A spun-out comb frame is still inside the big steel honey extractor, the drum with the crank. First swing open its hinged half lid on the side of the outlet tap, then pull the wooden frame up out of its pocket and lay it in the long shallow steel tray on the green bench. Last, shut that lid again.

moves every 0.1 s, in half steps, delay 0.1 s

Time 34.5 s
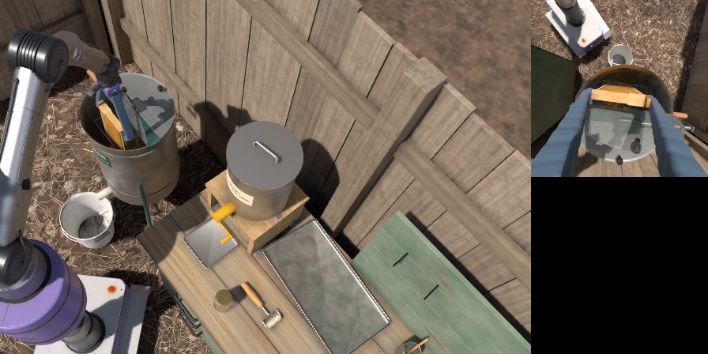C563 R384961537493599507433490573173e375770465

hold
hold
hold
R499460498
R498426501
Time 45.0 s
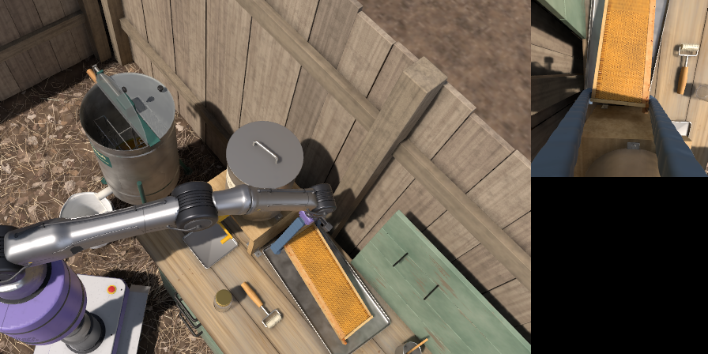C563 R578971419496600505419500441173e482834389

R500572500
R499558498
R499544498
R499538498
R500526500
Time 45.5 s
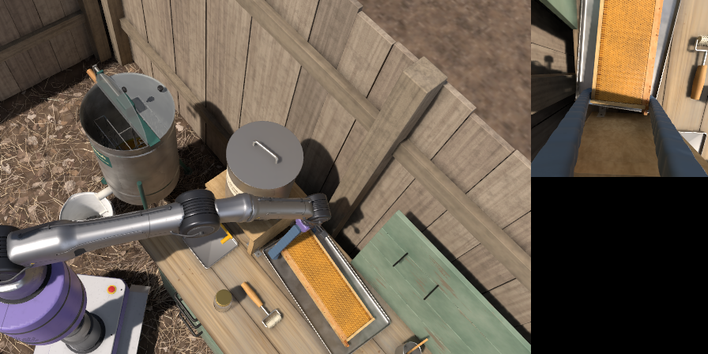C563 R578986419496600506420500441173e483843389

R500518497
R500510497
R500502500
R500500500
hold
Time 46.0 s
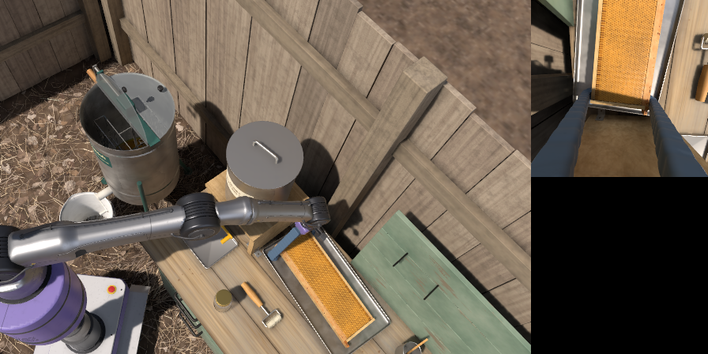C563 R578990419496600506419500441173e484848388

hold
hold
R500500500501500502517
hold
R499500498
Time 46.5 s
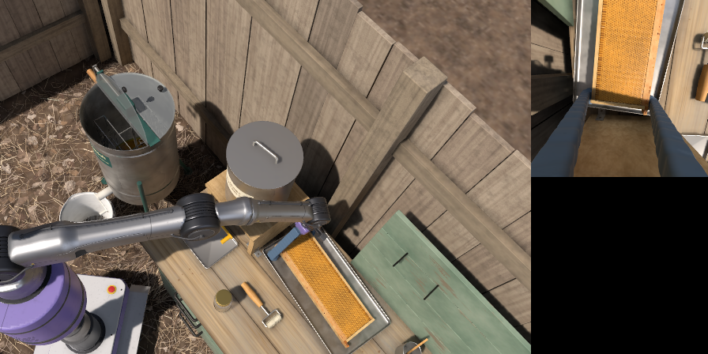C563 R578990419495600507419500441184e484849388

hold
R499492498
R502472496
R501446492500502500500
R498420486500504500500
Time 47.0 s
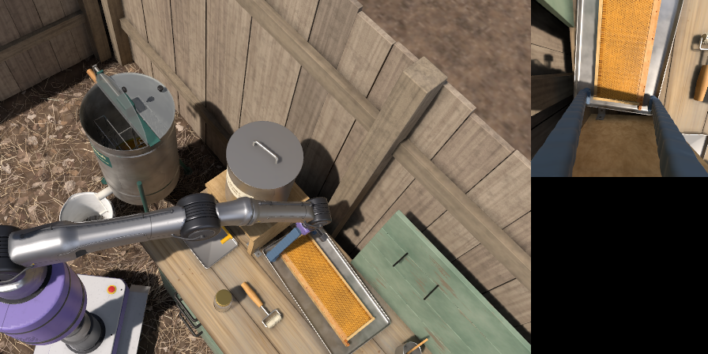C563 R578985418495600507419500441190e484844387

R493408480500504500493
R487398475500506500500
R479392468498508501473
R474392462498508501500
R468396459500508503474
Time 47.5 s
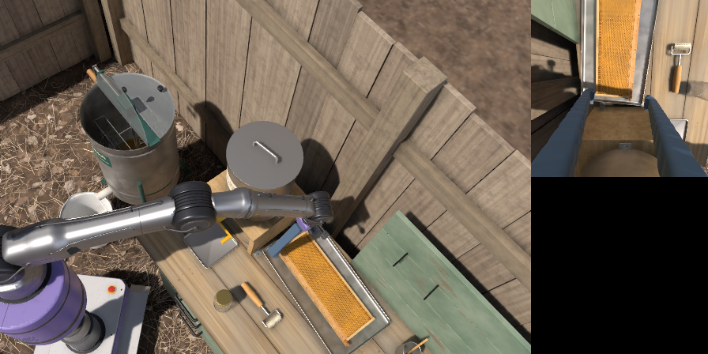C563 R574959411497600507415502447163e479814383

R460400458498510504500
R453402459497512503473
R447406461497512503500
R438408460497512503472
R432416463497514503500
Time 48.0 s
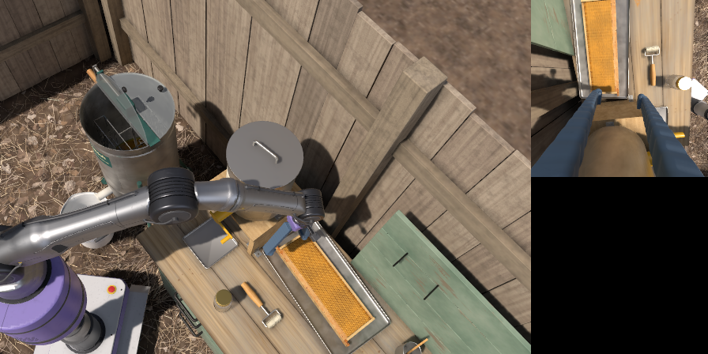C563 R561934401499600507410502456104e466782376

R426420468495516504471
R417422476495518504500
R413428484494518502474
R407436492494520502500
R402440501494520505500
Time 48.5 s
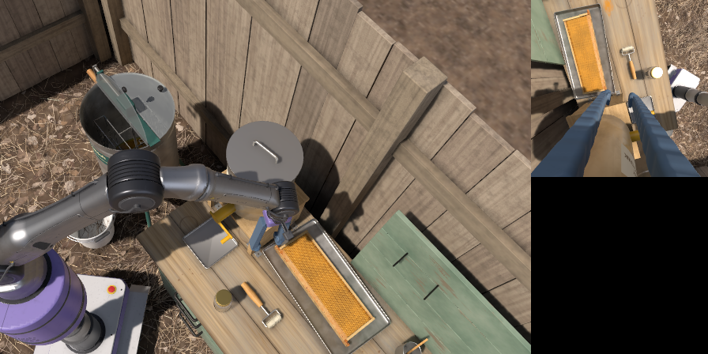C563 R541916395501600504405502470056e450760373

R400448511494522505500
R400454521494522505500
R398460533495522504500
R402468542495520504500
R403474550494520505500
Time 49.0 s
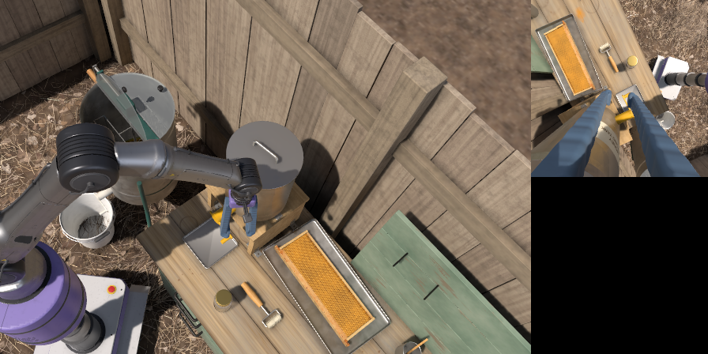C563 R511903402502600500400502492056e423738377

R404478557494522505500
R408484564497520505500
R411488569498520504500
R416490571498520504500
R417492575497518505500
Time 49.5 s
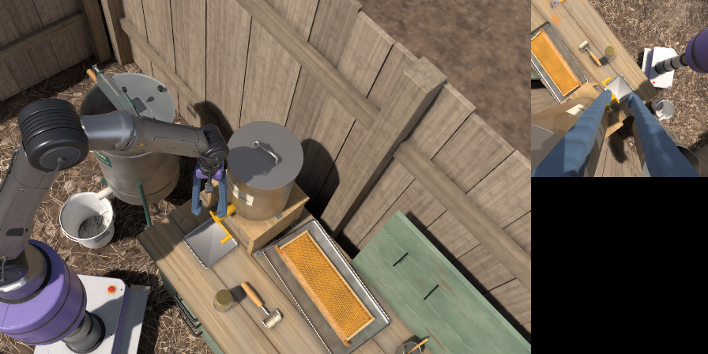C563 R486899419501600495401501511056e408730385

R420496579497518505500
R425500581498518504500
R426500583499516506500
R426500586499516506500
R431504589498516504500
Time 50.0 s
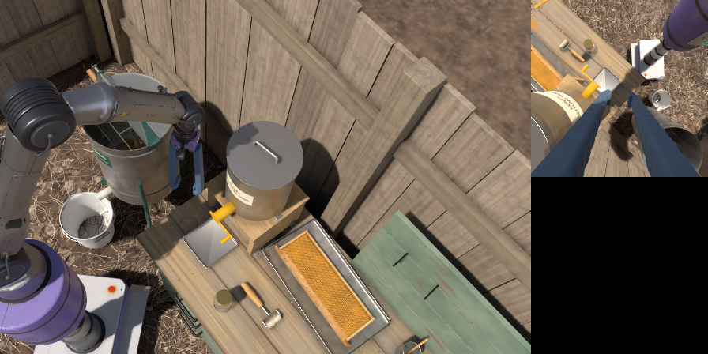C563 R466899442498600491404501527056e400730397

R432506590500516503500
R434506592501516504500
R435506591501516504500
R439508593501514504500
R438510594501514504500
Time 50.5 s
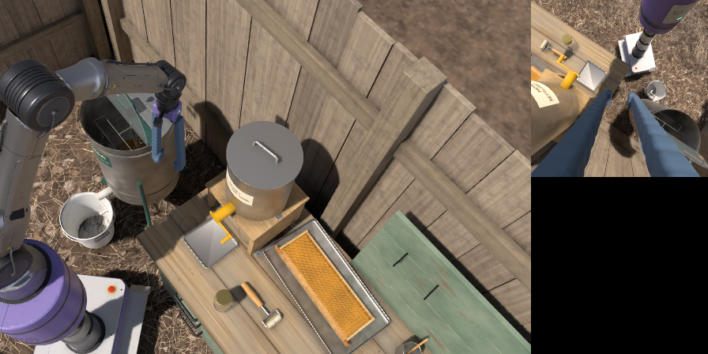C563 R448902467496599488409501541056e395735412

R439510593501514504500
R445510596501514504500
R445510596501514504500
R446512597501514504500
R447512596501514504500
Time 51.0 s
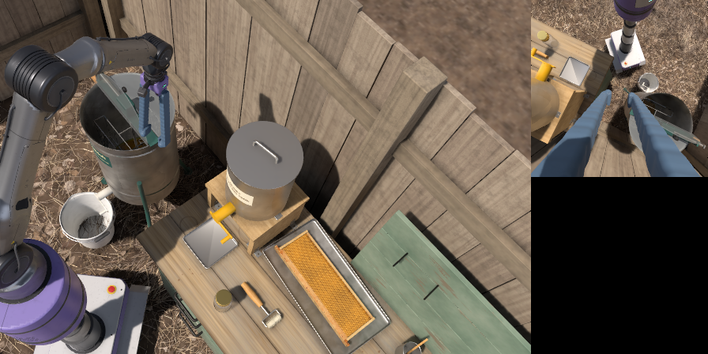C563 R434905491493599487414501551056e393741426

R447512596501514504500
R447512596500512503500
R449512598501512502500
R451514598503514503500
R451514598501514504500
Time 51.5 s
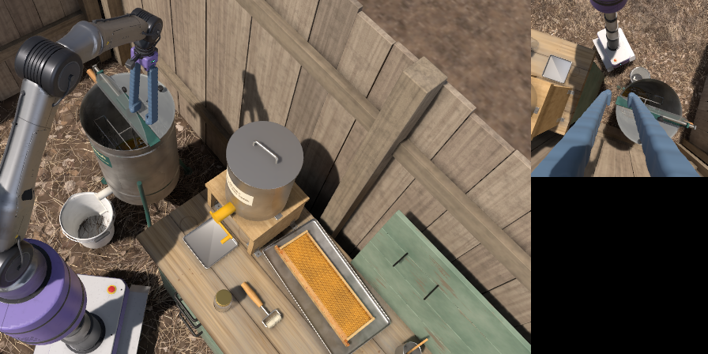C563 R419909520489598485422501562056e389757448

R453514597501512504500
R451516601503512503500
R453514599503512503500
R456514597503512503500
R460516593503512503500
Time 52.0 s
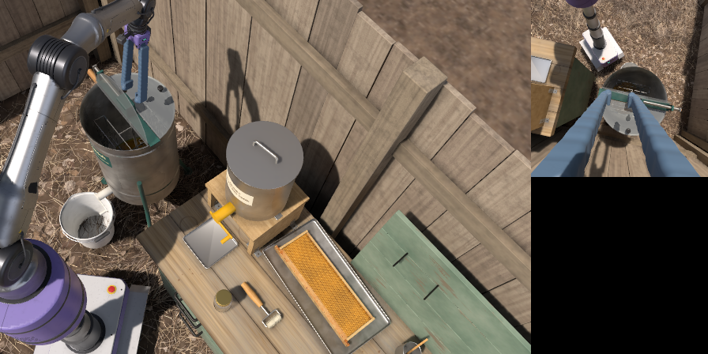C563 R408913545486598485429501570056e387773463

R462514586503510503500
R471510571503508503500
R478506552503506503500
R489502527
R498498507503502500500
